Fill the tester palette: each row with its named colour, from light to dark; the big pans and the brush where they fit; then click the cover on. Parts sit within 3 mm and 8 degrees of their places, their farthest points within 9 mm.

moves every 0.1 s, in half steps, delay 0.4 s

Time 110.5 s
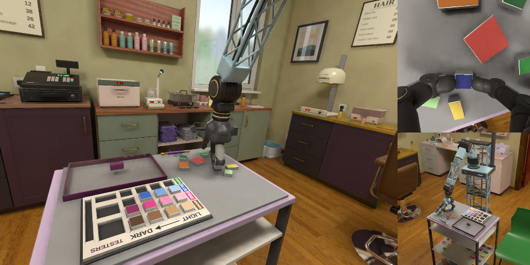C517 R521577409499600508492492599022t500476658i530624657m500521661r470624657e552415342

R458460460500520500500i500492505r500492505
R442472443499530498500i500492505r500492505e453494423
R431486434501534497500i500492505r500492505
R425496428501536497500i500492504r500493504
R427498429502536499500i500494503r500494504
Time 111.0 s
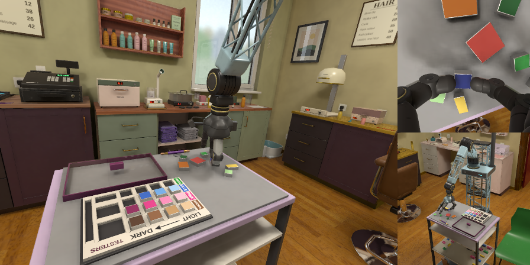C517 R517570405499600509500491600021t500476658i530611667m500520660r470611667e550411335

R429500429502536499500
R429500429502536499500
R425500430502536499500
R427500429501536497500
R427500429501536497500
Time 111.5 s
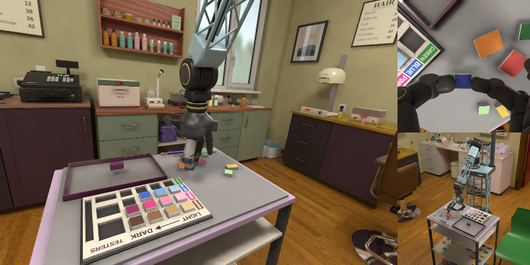C517 R500568388503600509530491595021t500476658i530601673m500520660r470602673e538413317

R427500429502536499500
R427500429502536499500
R430502430500534500500
R438504438500534500500e477536442
R450504450502534499500
